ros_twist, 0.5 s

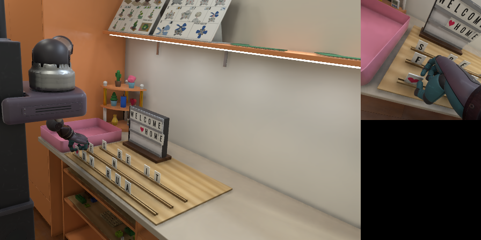R 321 401 47, 11 23 -97, 99 -9 9, 6, tips 18 32 106, 18 62 108, 6 43 74, -10 40 66, -21 39 60. Base. Camera -298 -1041 696, 64 71 -28, 75 -65 8

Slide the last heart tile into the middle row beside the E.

twist: {linear: {x: 0.000, y: 0.000, z: 0.000}, angular: {x: 0.00, y: 0.00, z: 0.00}}
gripper: {position: 0.000}
thumb: {thumb_x: 0.000, thumb_y: 0.010, thumb_z: 0.000}
index: {index_x: 0.002, index_y: -0.019, index_z: 0.000}
middle: {middle_x: 0.000, middle_y: 0.000, middle_z: 0.000}
ring: {ring_x: 0.000, ring_y: 0.000, ring_z: 0.000}
little: {little_x: 0.000, little_y: 0.000, little_z: 0.000}
cmd_vel: {linear: {x: 0.000, y: 0.000}, angular: {z: 0.000}}
